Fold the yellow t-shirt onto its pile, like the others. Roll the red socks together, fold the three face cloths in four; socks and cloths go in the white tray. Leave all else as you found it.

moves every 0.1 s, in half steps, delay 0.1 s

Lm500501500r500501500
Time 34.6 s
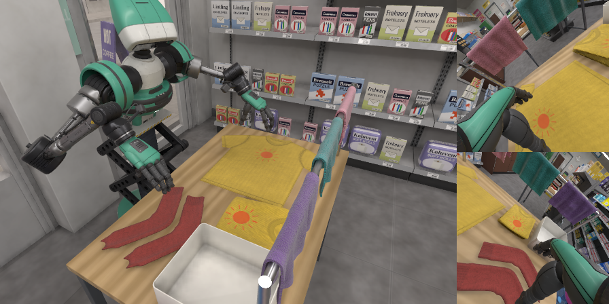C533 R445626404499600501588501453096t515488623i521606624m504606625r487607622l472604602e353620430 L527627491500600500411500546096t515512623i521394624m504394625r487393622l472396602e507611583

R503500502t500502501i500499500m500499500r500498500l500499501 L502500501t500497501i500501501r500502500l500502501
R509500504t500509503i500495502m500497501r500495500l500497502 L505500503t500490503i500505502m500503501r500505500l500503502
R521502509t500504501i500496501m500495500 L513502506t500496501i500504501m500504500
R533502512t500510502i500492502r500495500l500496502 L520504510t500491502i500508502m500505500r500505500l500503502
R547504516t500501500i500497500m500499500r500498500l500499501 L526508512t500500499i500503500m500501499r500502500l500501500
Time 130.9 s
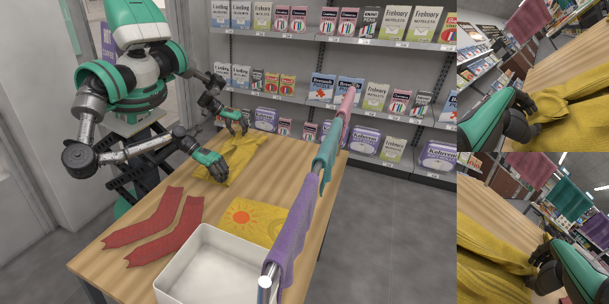C533 R491663453530594484583466456023t515527624i521566625m504566625r488567622l473568609e382624427 L513657526530595493407531521023t514472624i521434625m504434625r487434621l473431609e483629620

Rm500503500l500503500 Lm500497500
Lt500502500
R500498500t500498500i500502500m500502500r500502500l500502500 L500498500t500502500i500498500m500498500l500498500
R500492500500498500500i500501500 L500494500500502500500
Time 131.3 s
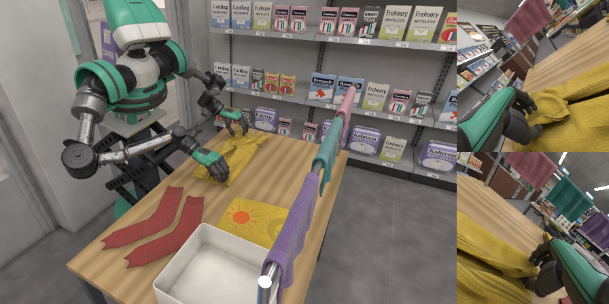C533 R491663453530594484583466456029t515525624i521569625m504569625r488570622l473572609e382624427 L513657526530595493407531521029t515475624i521431625m504431625r487430621l473429609e483629620

R500484500502498501500t500498500i500502500m500502500r500502500l500502500 L500486500502504501500t500502500i500498500m500498500r500498500l500498500
R499474502502496504500 L501476503502508504500
R499468502503496507500t500498500i500502500m500502500r500502500l500502500 L501468503502510508500t500502500i500498500m500498500r500498500l500498500
R499460502503494507500 L502462504502514508500
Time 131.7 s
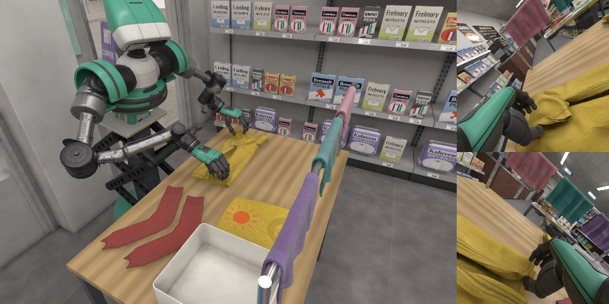C533 R491659453528595486585468458033t515523624i521571625m504571625r488572622l472574609e382623426 L513653526528596493407529525033t515477624i521429625m504429625r487428621l472427609e483628620

R499460502505492508500t500498500i500502500m500502500r500502500l500502500 L501462503502516508500t500502500i500498500m500498500r500498500l500498500
R498462503505492508500 L503466502503516509500t500502500
R498466503503492509500 L503472502503516509500
R497472508503490509500 L505480503503518507500
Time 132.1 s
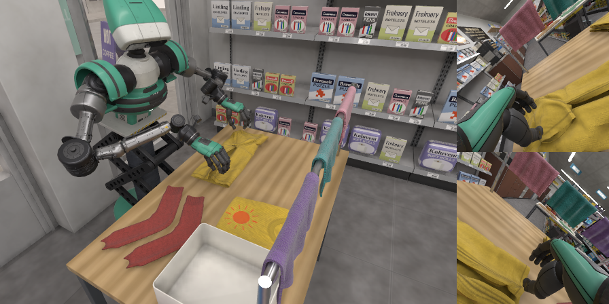C533 R490652454524597490588474461037t514521624i521573625m504573625r488574622l472576609e383619425 L513646527521597492409522535037t515479624i521427625m504427625r487426621l472425609e485624623

R495478511503486507500 L507484504503520507500
R495480518503484507500 L511488505503524507500
R494482525502480508500t501499500 L516488508503526507500l500499500
R496482533502476508500 L521490509503530507500
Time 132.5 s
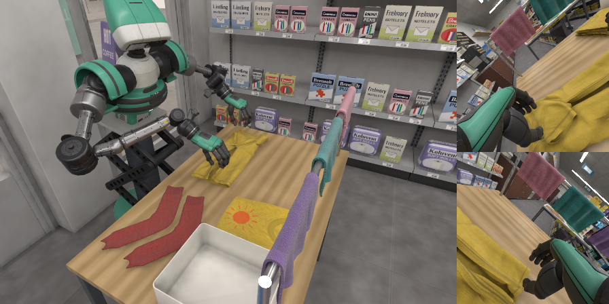C533 R489647457519598494593480469037t514521624i521573625m504573625r488574622l472576609e384617424 L514643528515599492414517549038t515480624i521427625m504427625r487426621l472424609e485619627

R495482537502474508500 L523488508505532508500
R495482542503472509500 L527488510505534508500
R493482543502472511500e517486496 L527490510506536506500
R493484548501470510500 L531490511504538505500
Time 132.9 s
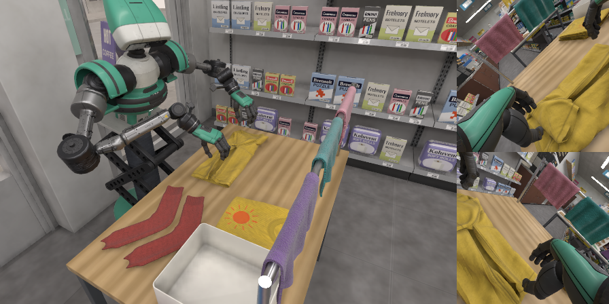C533 R488644465514599498598486487038t515520624i521573625m504573625r488574622l472576609e386615423 L519641530508599493427511568038t515480624i521427625m504427625r487426621l472424609e484612632

R495484549499468509500r500501500l500501500 L531492511504538505500i500499500
R494486551500468507500 L531492511504536505500
R495486549500470507500 L530492510505536503500
R495486549500472507500 L529492507505534503500
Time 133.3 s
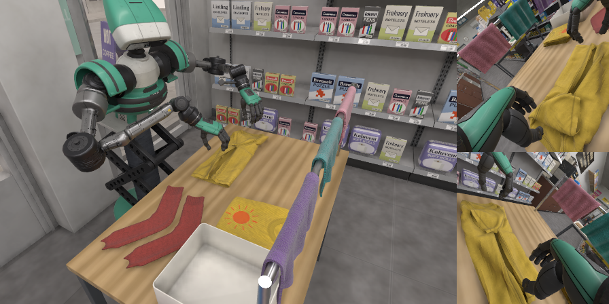C533 R487641475508600500599492509038t515520624i521573625m504573625r488575622l472576609e390613423 L525639532503600495447506584038t515480624i521426625m504427625r487426621l472424609e484609634

R494488546499472509500 L528494508505532503500
R495490542500476507500 L525496509506530502500
R496492540498478506500t500499500i500501500m500501500 L523496508504526500500t500501500m500499500r500499500
R497492534500480504500 L520496506504522500500
